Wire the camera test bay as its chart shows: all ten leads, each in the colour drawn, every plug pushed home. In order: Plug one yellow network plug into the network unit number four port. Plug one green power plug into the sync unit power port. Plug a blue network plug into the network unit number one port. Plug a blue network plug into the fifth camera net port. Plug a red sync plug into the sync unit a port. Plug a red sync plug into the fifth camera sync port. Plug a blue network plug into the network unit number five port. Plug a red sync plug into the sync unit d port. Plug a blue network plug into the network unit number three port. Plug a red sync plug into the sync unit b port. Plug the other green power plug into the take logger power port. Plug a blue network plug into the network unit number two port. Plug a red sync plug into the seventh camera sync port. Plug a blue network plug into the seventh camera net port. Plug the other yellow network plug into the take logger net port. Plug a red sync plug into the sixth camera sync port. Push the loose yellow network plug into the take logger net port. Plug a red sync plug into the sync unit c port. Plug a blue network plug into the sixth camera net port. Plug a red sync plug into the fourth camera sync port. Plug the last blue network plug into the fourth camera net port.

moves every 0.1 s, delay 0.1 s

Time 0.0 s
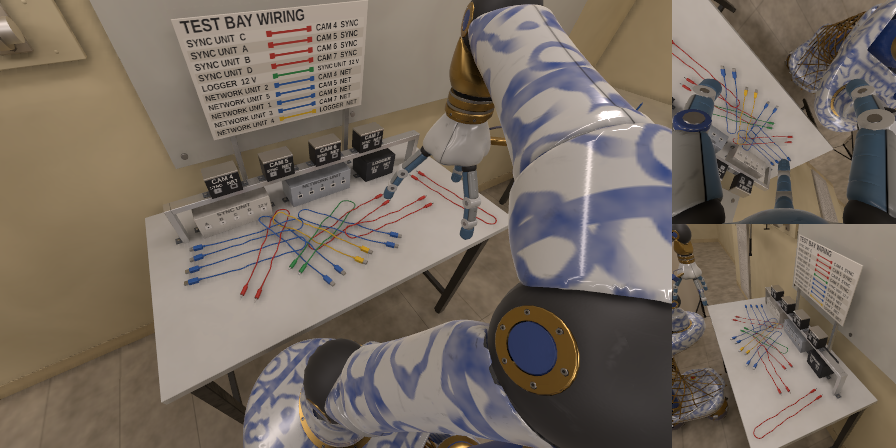C548 R542581336500600500434499425142t500418647i571541647m429541647e532542260 E451547

hold
B500497496
B498490485
B496479470
B495470455
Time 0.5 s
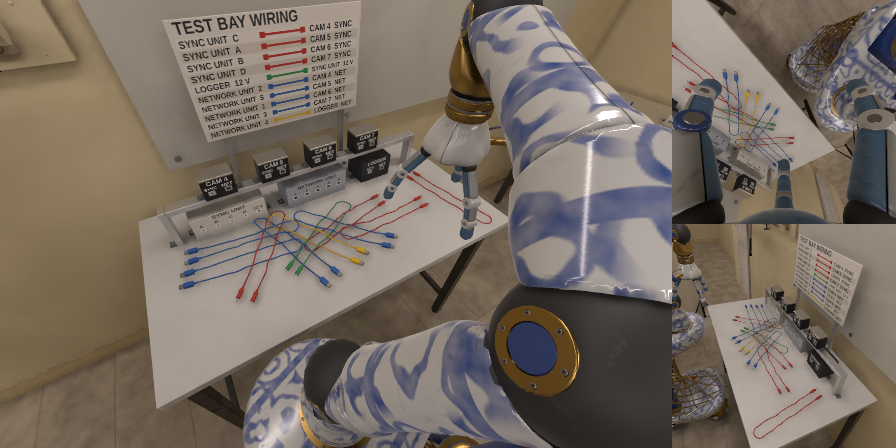C548 R542581336500600500434500425142t500418647i571541647m429541647e532542260 E451547

B493463445
B492459437
B491457435
B492458437
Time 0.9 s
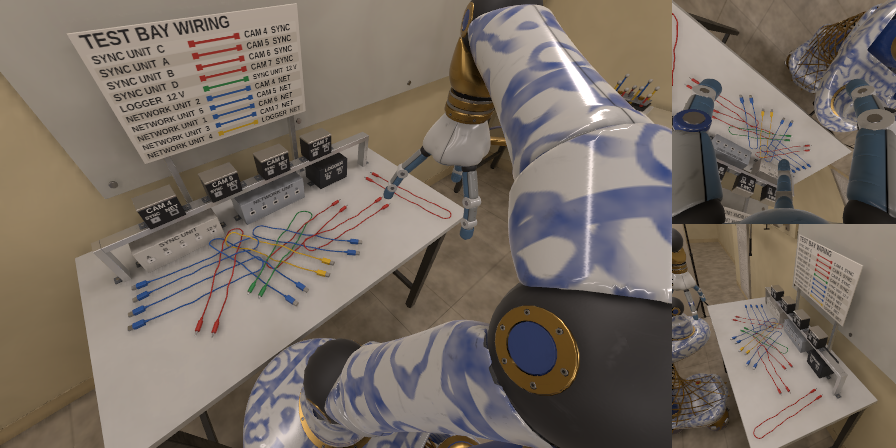C548 R542582336500600499434499425142t500418647i571541647m429541647e532542260 E451547

B493461443
B494468453
B496477466
B498487481
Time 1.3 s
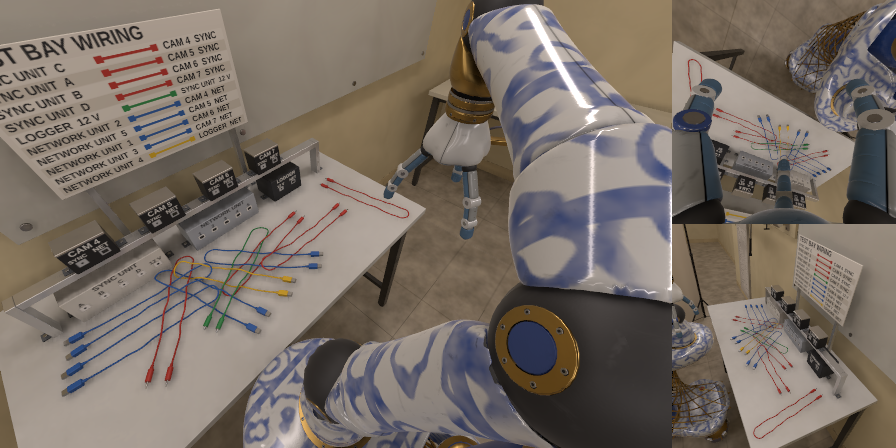C548 R542582336499600499434499425142t500418647i571541647m429541647e531542259 E451547

hold
hold
B500500500
E510501
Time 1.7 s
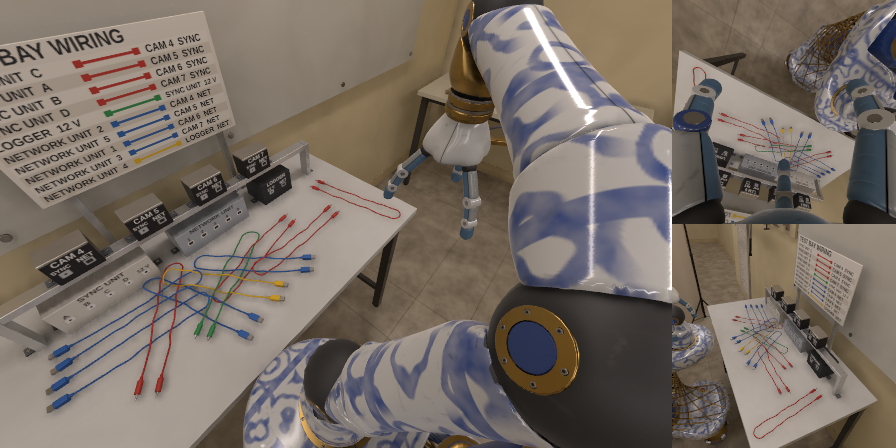C548 R542581336500600500434499425142t500418647i571541647m429541647e532542260 E451547

E535503
E569505
E601507
E620508
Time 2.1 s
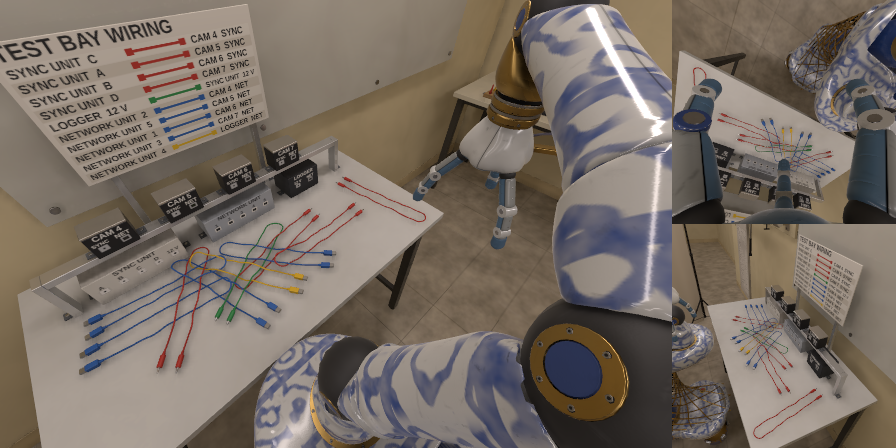C549 R559581328500600500423499437142t500418647i571541647m429541647e537541254 E460548

E620509
E602508
E568505
hold
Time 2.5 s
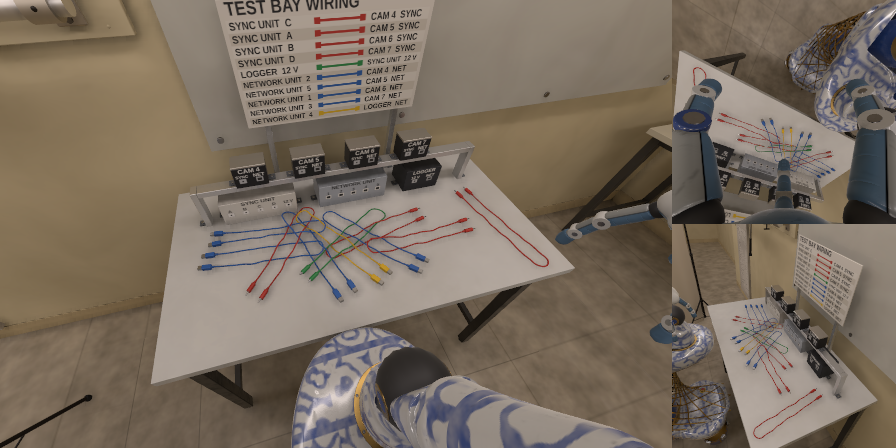C551 R600580285499600500402499482142t500418647i571541647m429541647e544540232 E489550

hold
hold
hold
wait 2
R491510513501511500500t500502500i499499500m501499500
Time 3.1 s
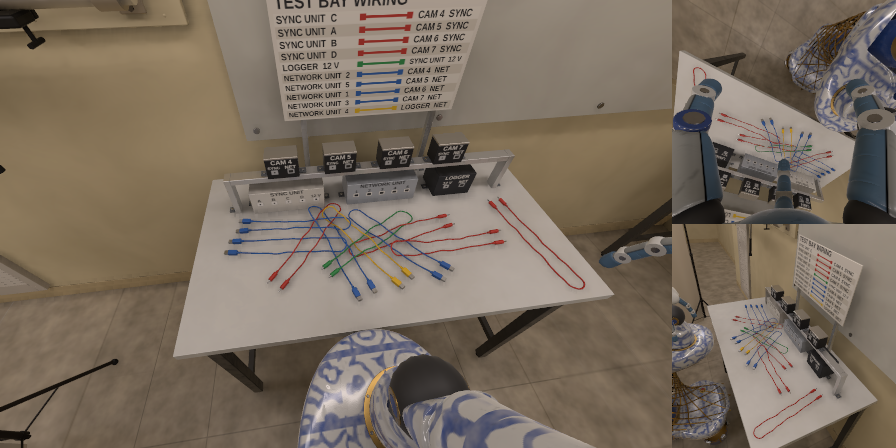C551 R603580280499600500401499487142t500418647i571541647m429541647e544540230 E492550

R481520525502523500500t500507500i494497500m506497500
R476525531503528499500t500512500i490494500m510494500
R477525531503528499500t500511500i490495500m510495500
R477525530503527499500t500508499i491495499m509495499
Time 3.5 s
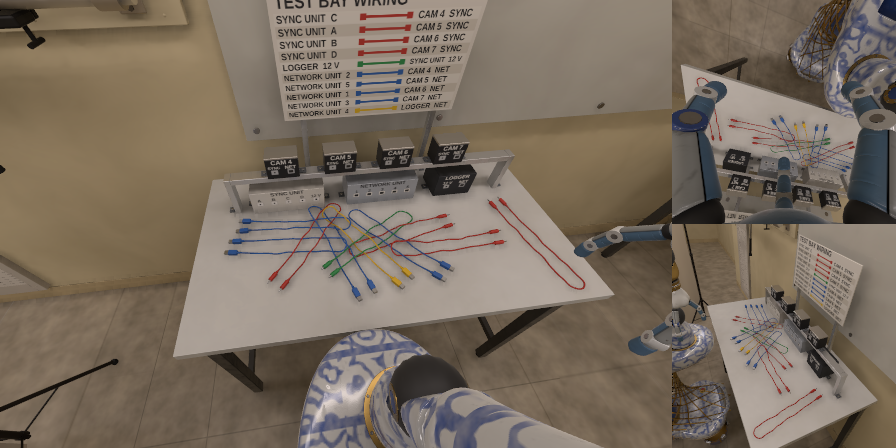C551 R597587289500600502401500513133t500426647i564537647m436537647e540539231 E492550

R477526531503527499500t500506500i491495500m509495500
R478526529503526499500t500505500i491494500m509494500
R479526529503526499500t500506500i490494500m510494500
R479526529503525498500t500507500i490494500m510494500
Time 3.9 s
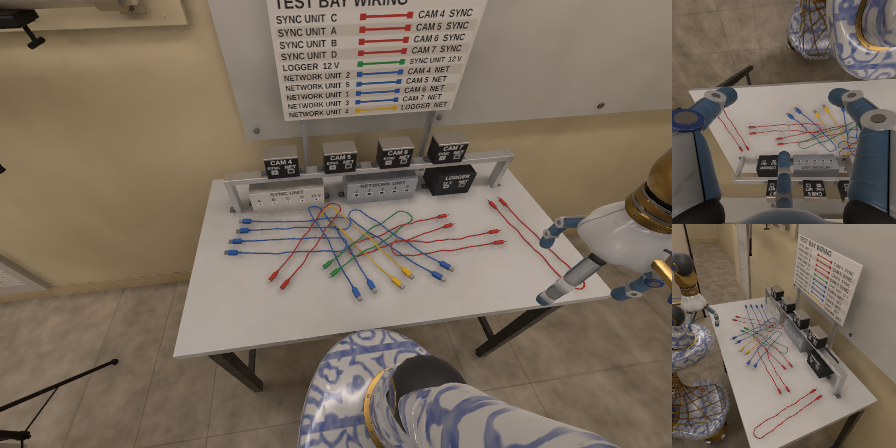C551 R588598301504600504413501549109t500435647i553531647m447531647e535537236 E492550

R479527529502525498500t500508500i490494500m510494500
R479527527502525498500t500508500i490494500m510494500
R480526527502524499500t500508500i490494500m510494500
R480526527502523499500t500508500i489494500m511494500
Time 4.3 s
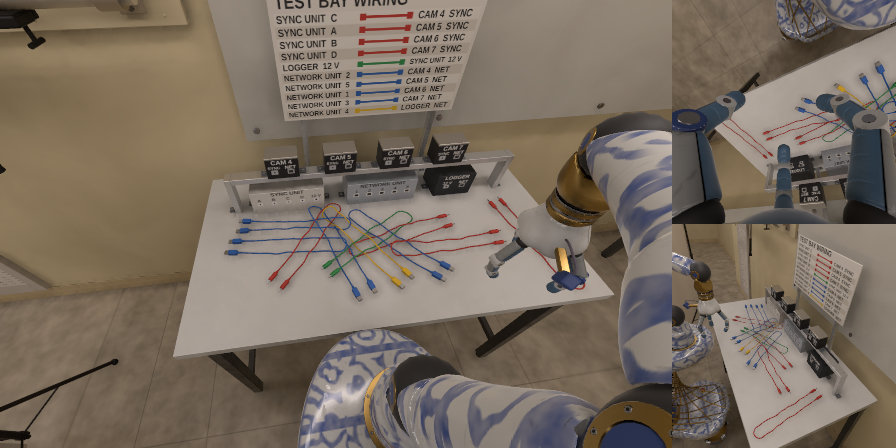C551 R579609313508600503437503577084t500445647i541523647m459523647e532535242 E492550

R481526527502523498500t500508500i489494500m511494500
R481527526501523498500t500511500i489494500m511494500
R481527525501523498500t500512500i489494500m511494500
R482527526501523498500t500512500i495497500m505497500
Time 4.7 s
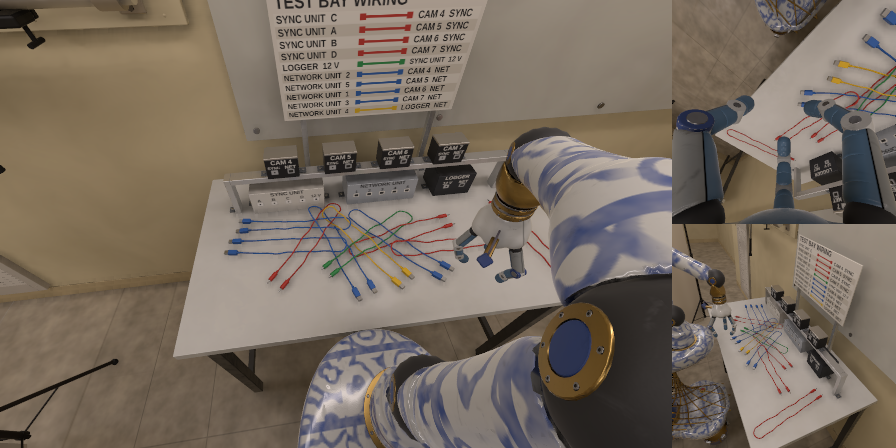C551 R571622325513599500470503595053t500458647i527515647m473515647e532532257 E492550

R482527526501522498500t500512500i496498500m504497500
R482527526501522498500t500512500
R481528526501523498500t500503499i493496498m507496498
R481530527500524498500t500502500i499499500m501500500
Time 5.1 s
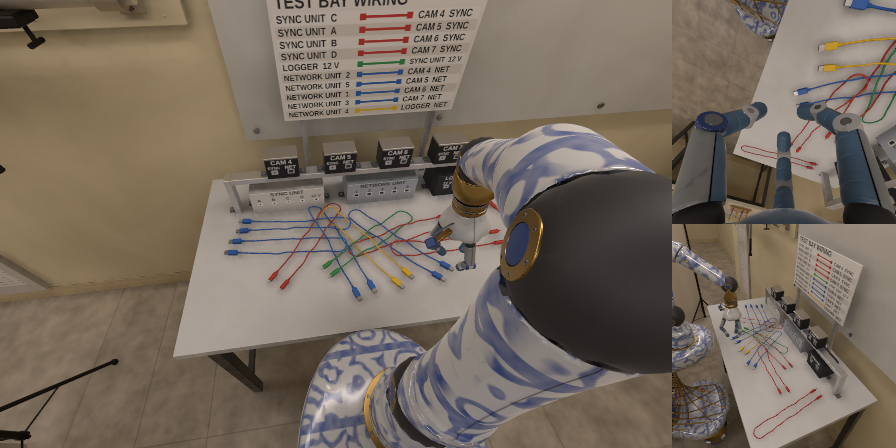C551 R564632335515599496499504600037t500471647i522513647m478512647e533532268 E492550

R481531527500524499500t500503500
R479534529500525499500
R479536529500526498500
R481538527499524498500
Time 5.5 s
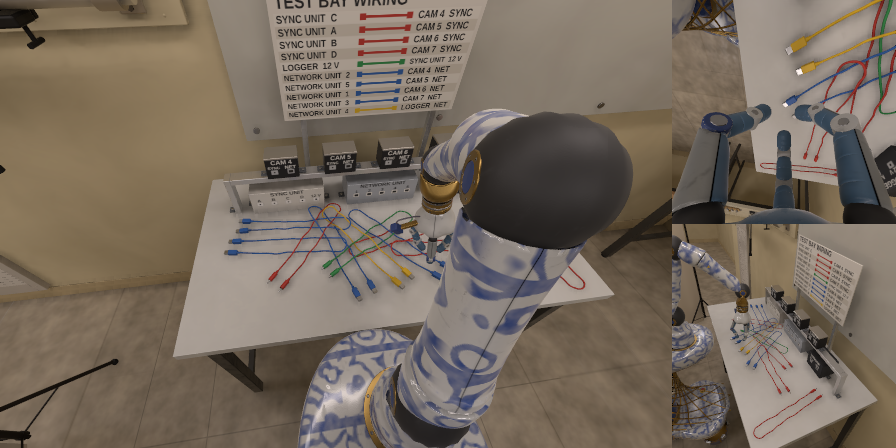C551 R556645346516598490534504594032t500475647i520512647m480512647e533536288 E492550

R485538522499521499500
R490535515500516499500
R494530509501510499500
R498521503501505500500
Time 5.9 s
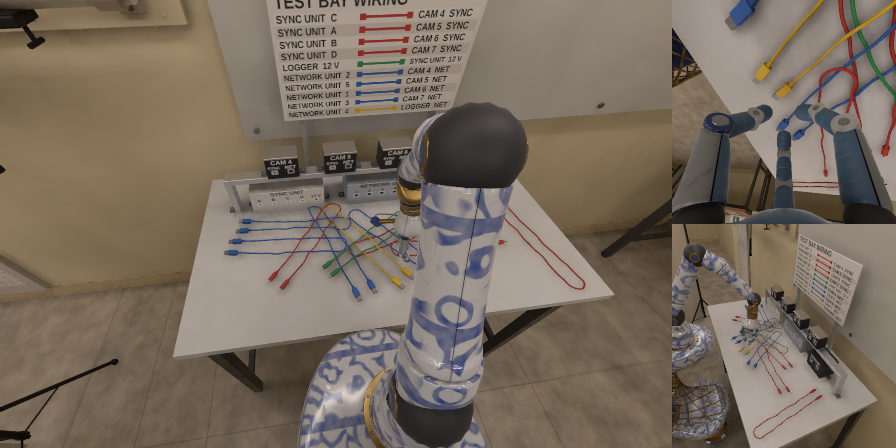C551 R550662355514597482562505578032t500476647i520512647m480512647e531546309 E492550

R500513500
R501506499
hold
hold
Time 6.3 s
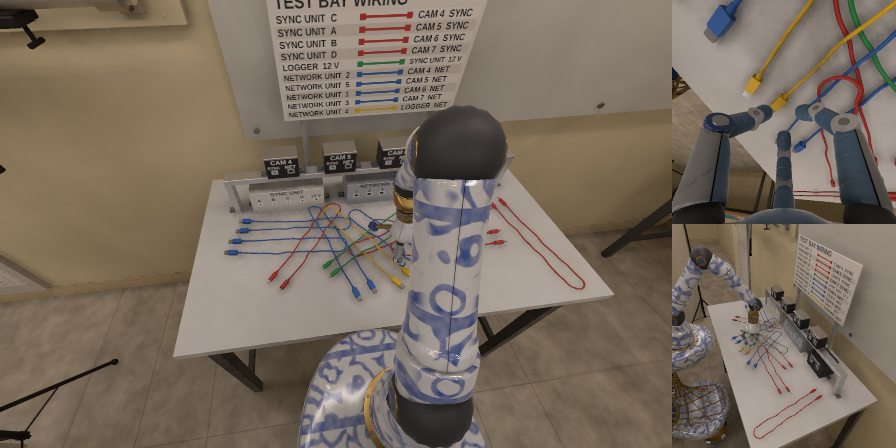C551 R549667355513598483564505576032t500476647i520512647m480512647e531547311 E492550

hold
R502512498
R504524495499499499500
R504526495
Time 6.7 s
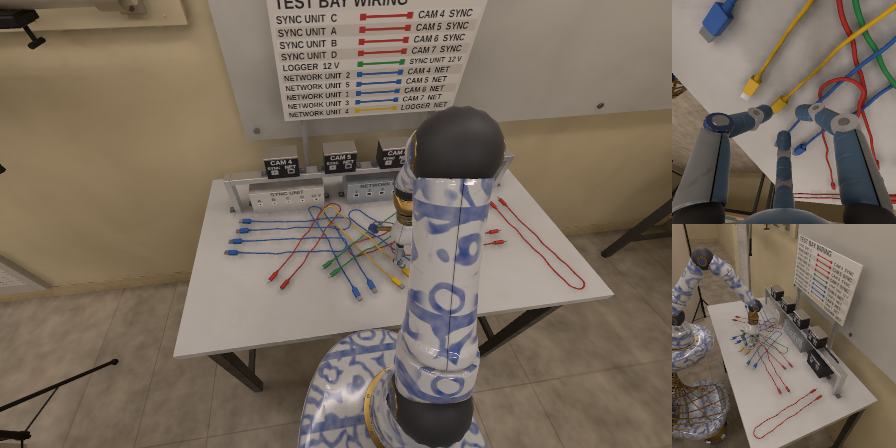C551 R550670355513598483564505576032t500476647i520512647m480512647e531548312 E492550

R503519496
R502512497
R502507498t500503500i497498500m503498500
R501505499t500505500i495497500m505497500
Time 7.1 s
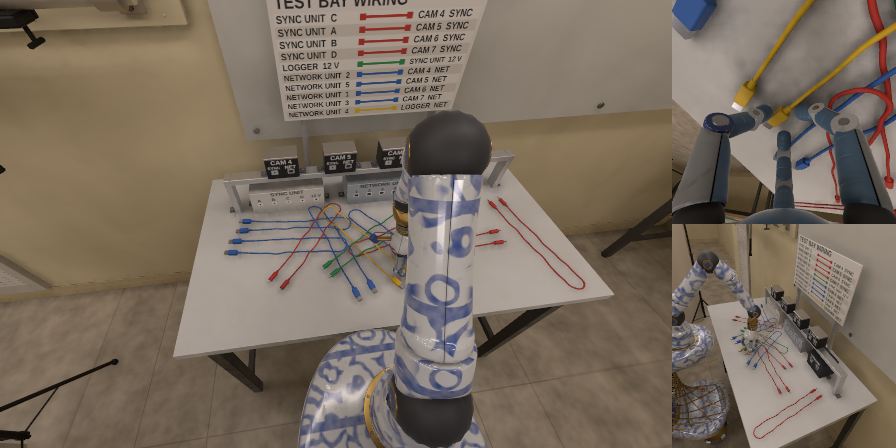C551 R551678353514597482564505577031t500476647i520511647m480512647e531551317 E492550

R500505499t500505500
R500505499t500505500i497499501m505497500
R500505499t500505500i498499502m505497500
R501506499t500499500i501500502m505497500
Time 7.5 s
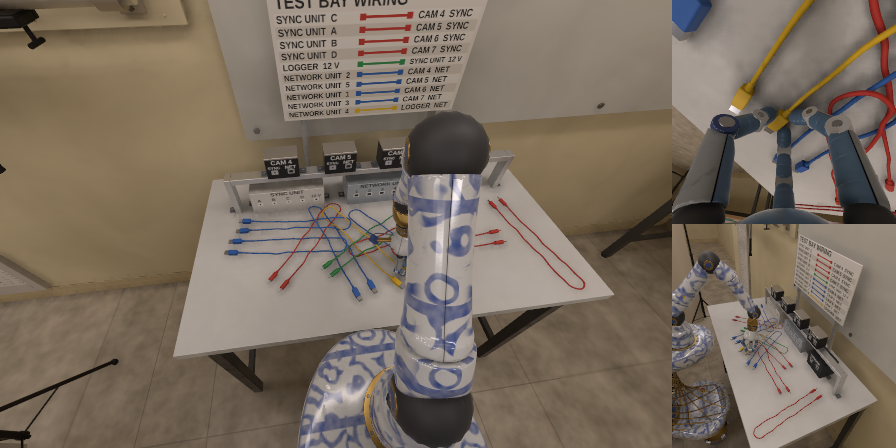C551 R551679354514597483564505577017t500482647i512508645m485509647e531552318 E492550

R501506499t500504499i501500501m504497498
Rt500510496i494495497m511493494
Rt500516493i487492493m517490489
R501506499t500517492i485490491m519489488
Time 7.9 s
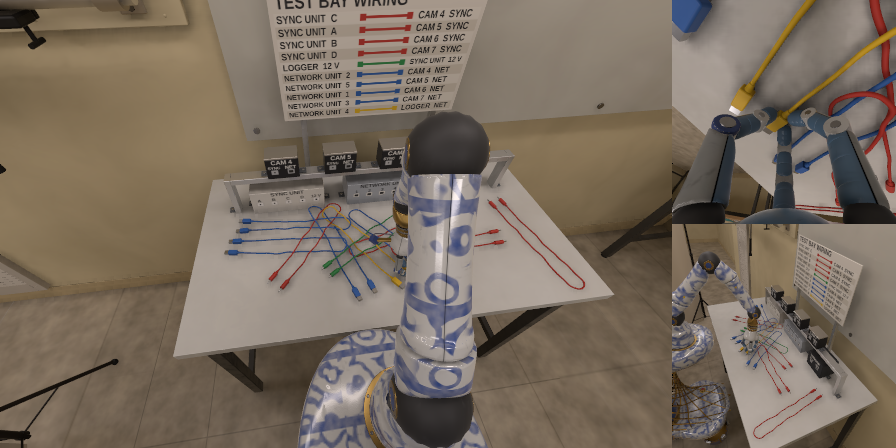C551 R551679354514597482564505577013t500483647i510507644m490507646e531552318 E492550

Rm515489489
hold
hold
hold
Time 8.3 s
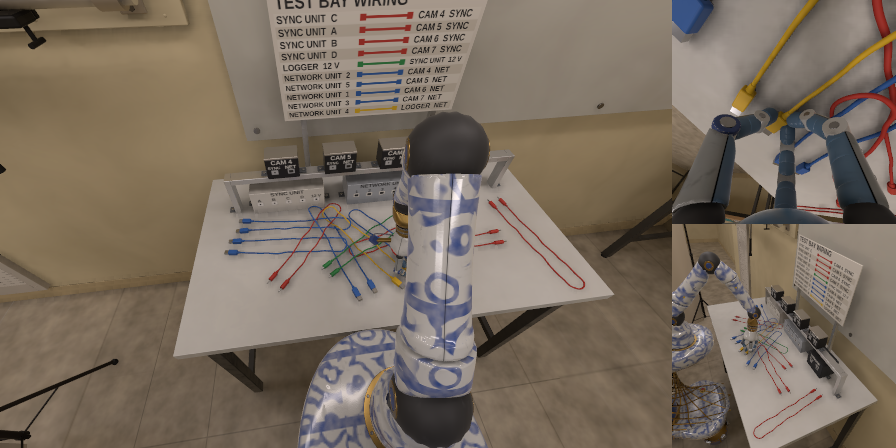C551 R551679353514597482564506577009t500483646i509507644m495508644e531552319 E492550

hold
hold
R502504500t500521490i482487487m516485487
R502502500t500522489i481486486m518485485
R502501500
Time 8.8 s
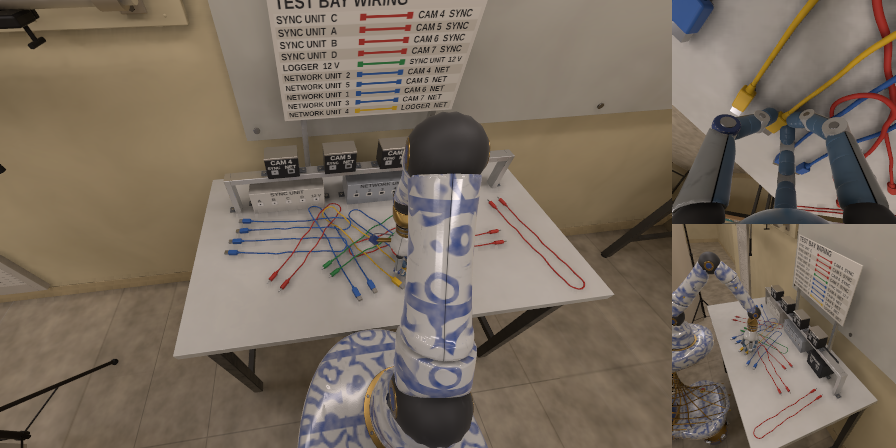C551 R551679353513597482564506577009t500483646i508507644m495508644e531552319 E492550

R501499500t500522488
R501489500500499499500
R501478501t500519490i483488488m515486488
R501474503501495501500t500516493i488490492m511488492
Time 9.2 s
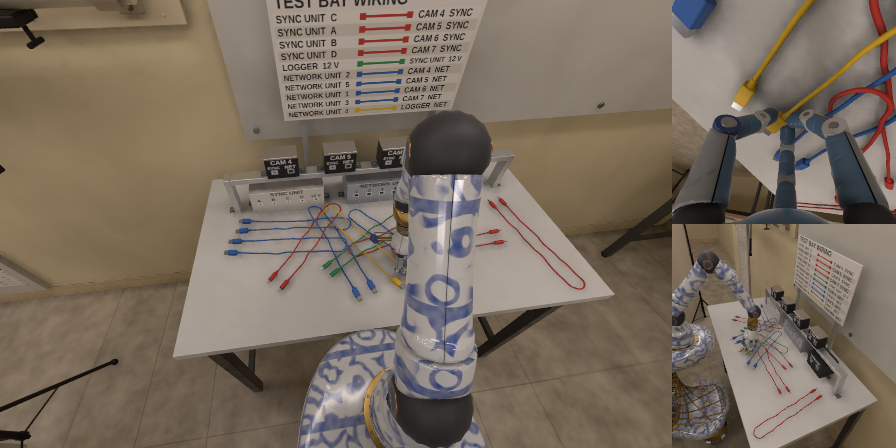C551 R551675353514597482563505577009t500484646i508507644m495508644e531550315 E492550

R501477506502490502500
R501483511503484503500t500516492m511488491
R501487514504478505500t500517492m512488491
R503492517504473506500t500518491i486489491m513488490
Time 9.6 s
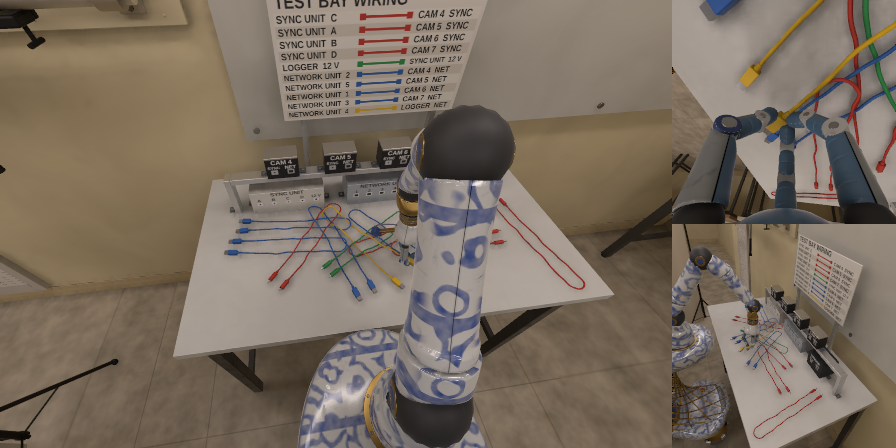C551 R552667357513599489545504589009t500483647i508507644m495508644e533546310 E492550

R503494519504471507500t500520489i483488488m515486487
R503496520503470507500t500522488i481487486m518485485
R503497520503470507500t500523487i480486485m519484484
R503497521502469506500
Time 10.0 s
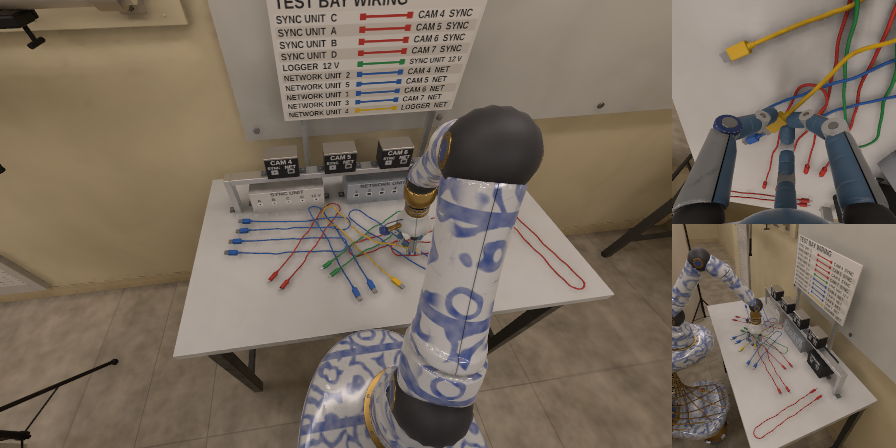C551 R553665366506600498503502600009t500483647i508507644m495508644e540546309 E492550

R503497521501468505500
R503498521500468504500
R503498521500468503500
R502498521500468502500
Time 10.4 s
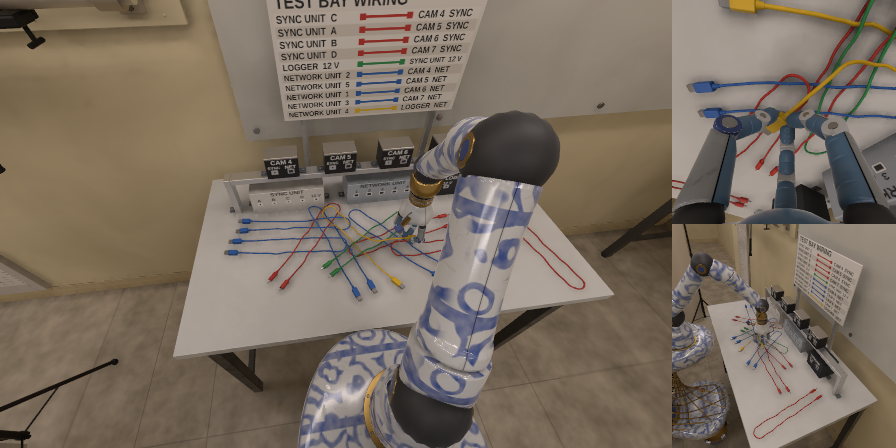C551 R554664375500600499458501591008t500484647i508507644m495508644e547550313 E492550

R502499520500468500500
R503499520501468499500
R502499520502469498500
R502500520503469497500
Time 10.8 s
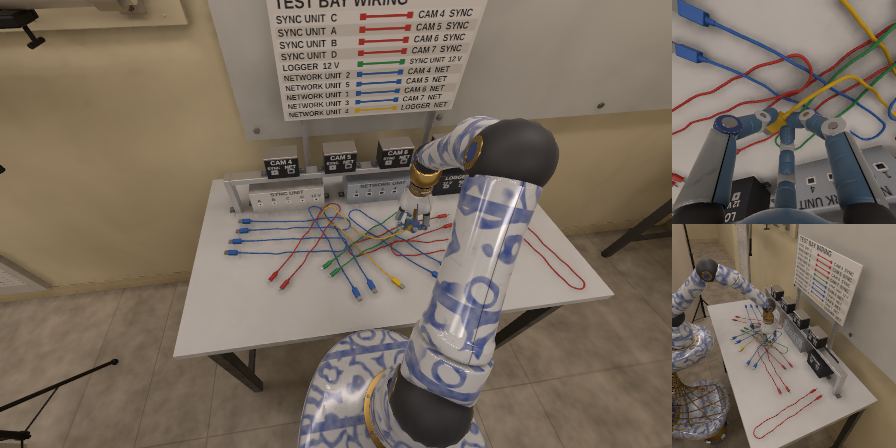C551 R555663383501600500422501563008t500484647i508507644m495508644e551554317 E492550

R502500519504468496500
R503501518506468496500
R503500518507469497500
R503501518508469497500
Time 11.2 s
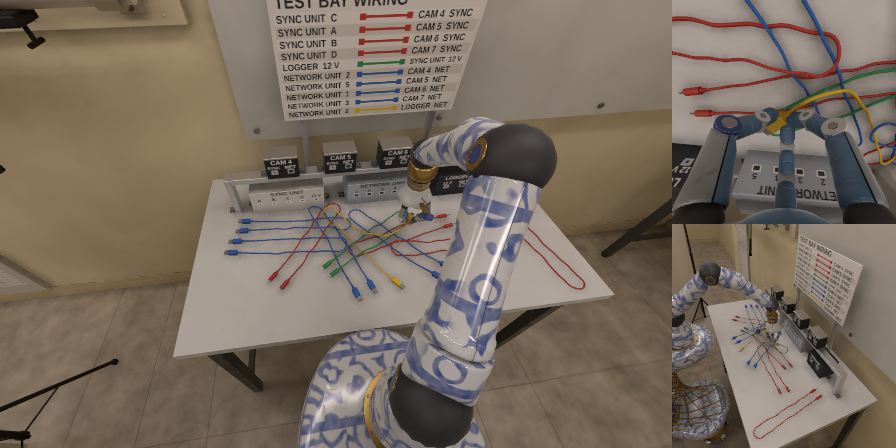C551 R556664391504600509402502521008t500484647i508507644m495508644e554557318 E492550

R504502518509470498500
R504503518509472499500
R503504519508475499500
R501507522507480500500
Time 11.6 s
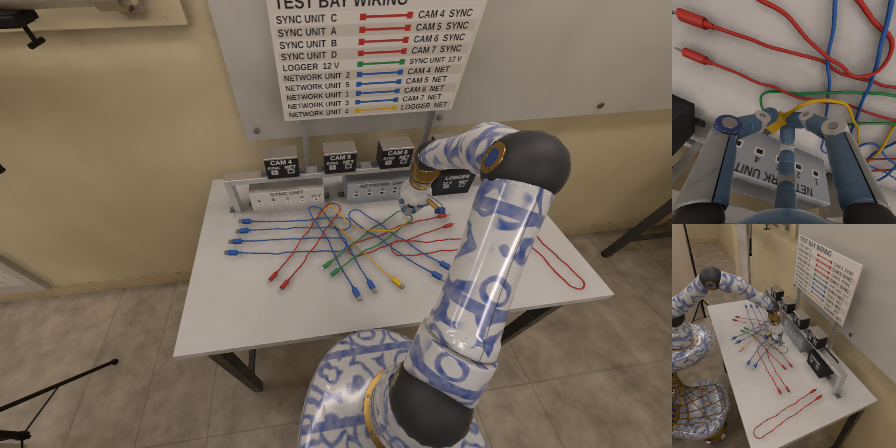C551 R558665400500598521402504481008t500484647i508507644m495508644e560560319 E492550

R500509524505486500500
R499510524503492500500
R498510521502497500500
R498508516
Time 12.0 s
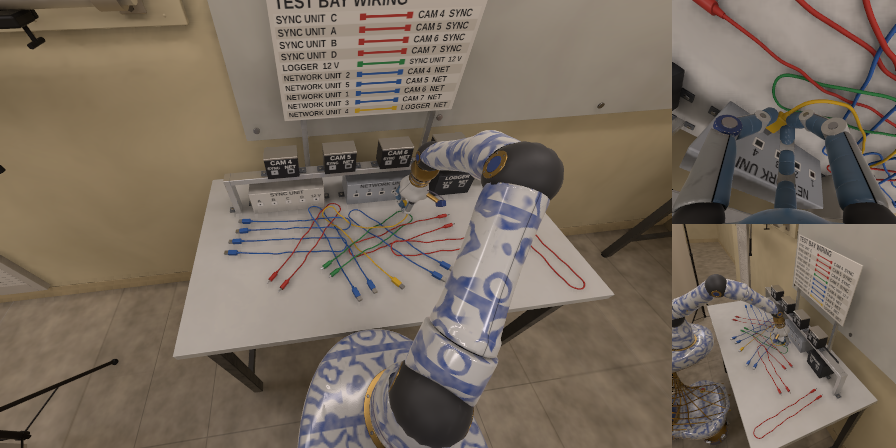C551 R557669409497597525406505467008t500484647i508507644m495508644e563567324 E492550

R499505510t500521489i483487487m516486486
R499502505t500517492i487490492m512488491
hold
Ri487490491
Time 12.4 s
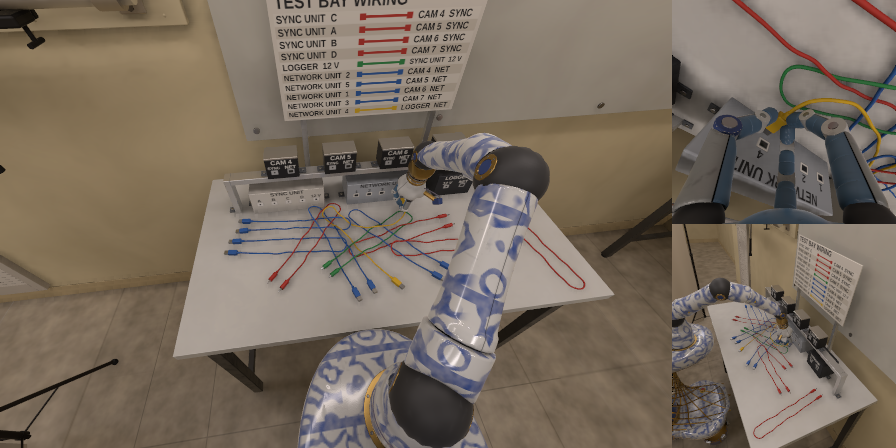C551 R557670412497597526406506468009t500483647i508507644m495508644e562570326 E492550

hold
hold
R496498503498499500500
R493497506497499500500
R491496507496499499500
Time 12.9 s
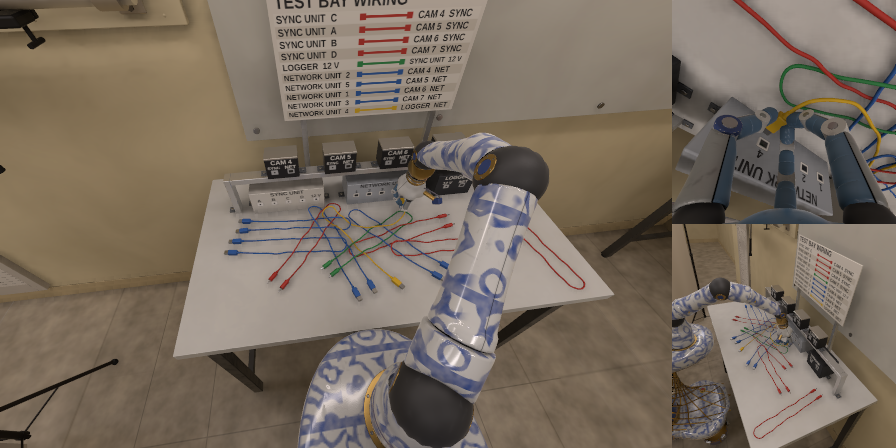C551 R556670413497597524406505467009t500483647i508507644m494508644e561571327 E492550

R492496507496499499500
R494497507
R497500506
R498501506
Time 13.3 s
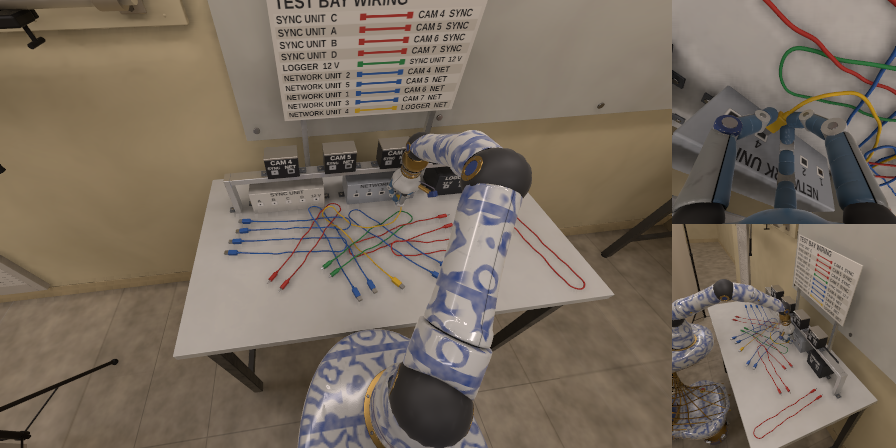C551 R553669416497598520406504466009t500483647i508507644m494508644e559573330 E492550

R498501506
R498501505
R499501504501500500500
R499501503506500501500
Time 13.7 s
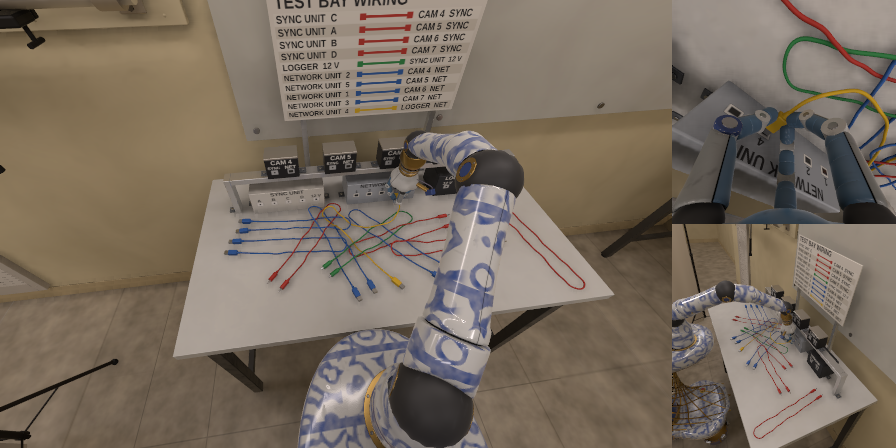C551 R552669418497598520406504466009t500483647i508507644m494508644e558575332 E492550

R500500502510500502500
R500498501509500502500
Rt500520490i484488489m515487488
R500499502501500500500t500522489i482487487m517485486
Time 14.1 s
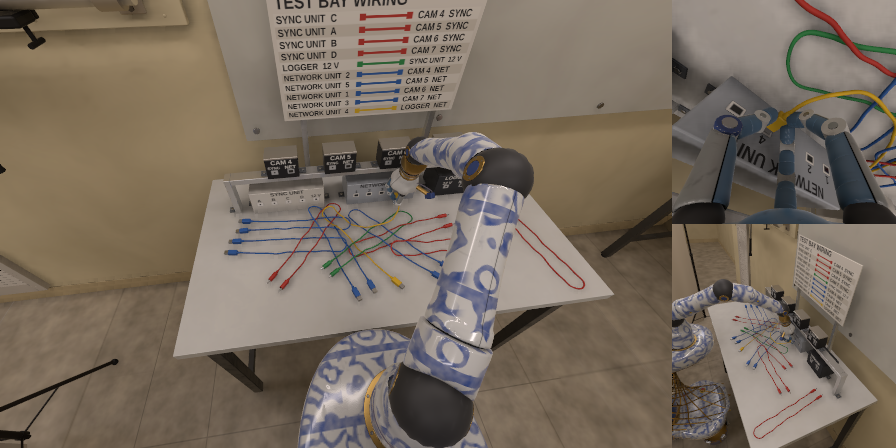C551 R552669419496595529406506466009t500483647i508507644m495508645e560572329 E492550

Rt500524487i480486484m519484483
hold
R499499502t500524486i479485483m520483482
R499499504t500525485i478484482m521483481
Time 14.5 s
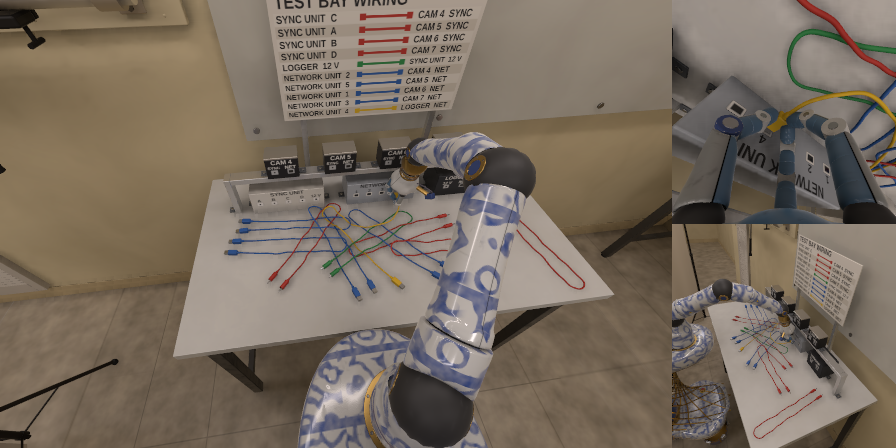C551 R552669419496595530406506466008t500484647i508507644m495508644e560572329 E492550

R498499507
R498499508
R498500508
R498499509
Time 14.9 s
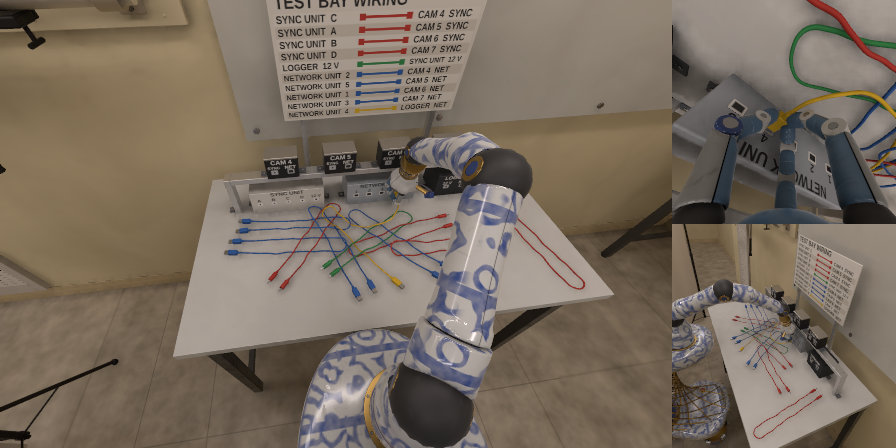C551 R552669420496595530406506466008t500484647i508508644m495508644e560573330 E492550

R497499509
R497499508
hold
hold
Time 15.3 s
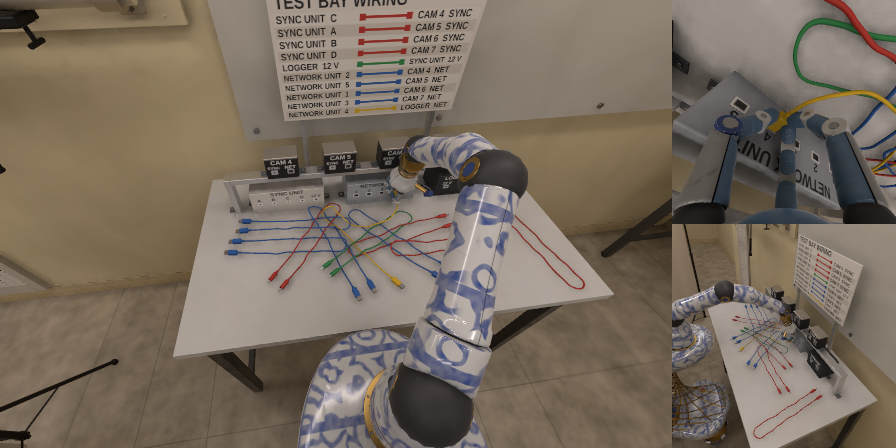C551 R552669422496595530406506466009t500484647i508508644m496509644e559574331 E492550

hold
R499499501
R500499498
R500500497
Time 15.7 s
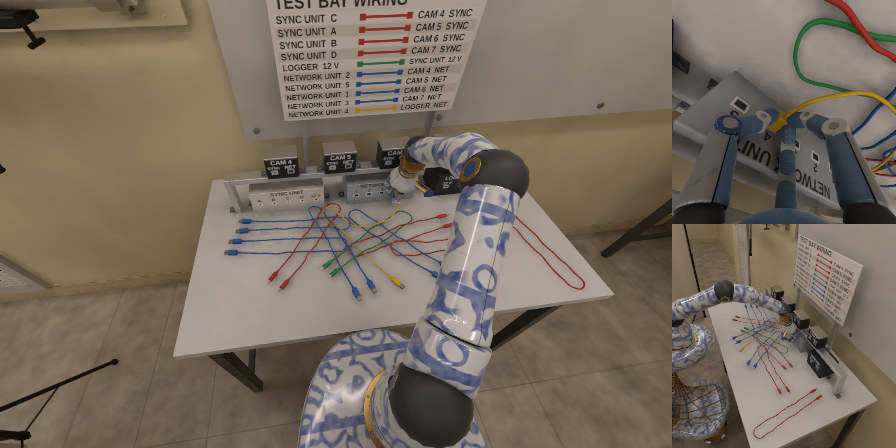C551 R552669421496595530406506466008t500484647i508508644m496509644e560574330 E492550

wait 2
R500499499i479485483m521484482
Rt500518490i485489489m514488488
R499499499t500505496i499497498m499497497
Rt500496500i510502503m488503502
Rt500495500i512503503m487504503
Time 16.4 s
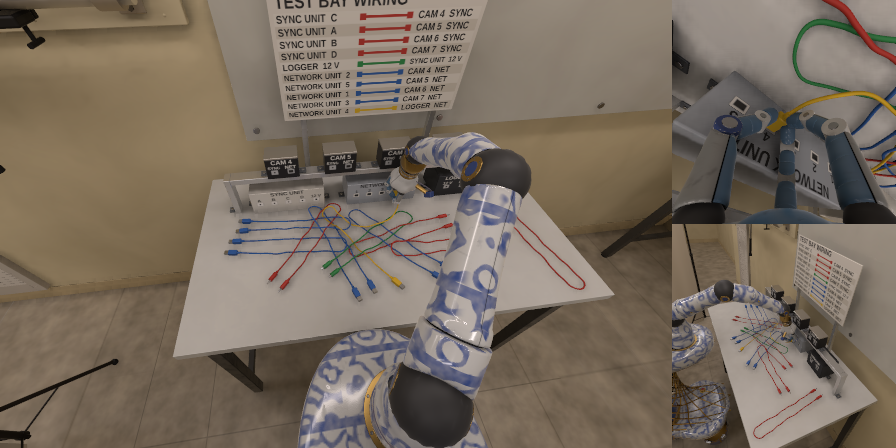C551 R552669421496595530406507466011t500482647i508508644m493509644e560573330 E492550

Rt500496500i513504503m486503503
R500500501i510503502m487502503
Ri507502501m488500502
Rt500501500m489500502
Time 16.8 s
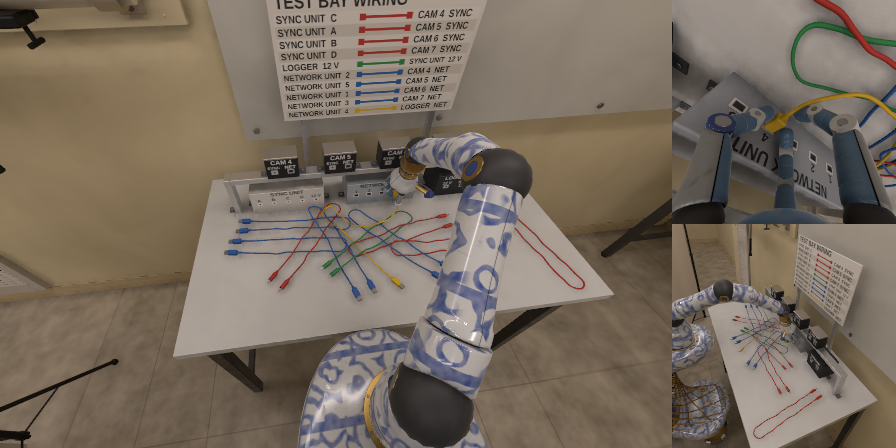C551 R552669420496595530406507466027t500478647i520511647m485512646e560573330 E492550

R499499501t500501500m489499501
R500497498i500499500
R501490489i499499500m489499501
R502482480499501500500t500497500i501500500m488501502
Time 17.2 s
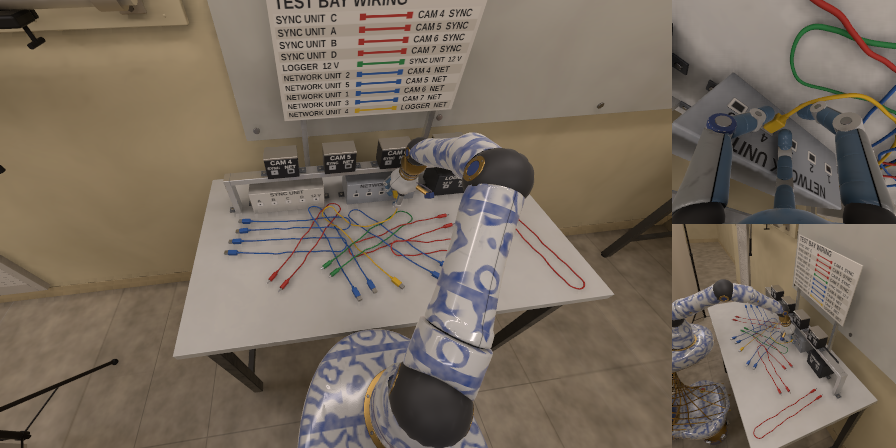C551 R552669419495595531406507466031t500479646i523512647m480511646e560570328 E492550

R502478473499503500500i501500500m496501501
R501478471498506500500i499500500m504501500
R497482473497511500500m507501499
R493485478495517500500
